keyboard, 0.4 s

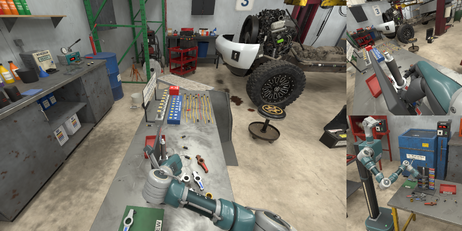R -37 523 449, -38 65 66, 86 -2 51, 18, tips 14 24 124, 15 68 125, 6 45 62, -10 42 56, -22 42 51. Base. Camera 1508, 0 55 84, 100 0 0

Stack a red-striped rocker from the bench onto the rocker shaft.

> a1 f2 x2 thumb -3 -25 7 index -4 24 8
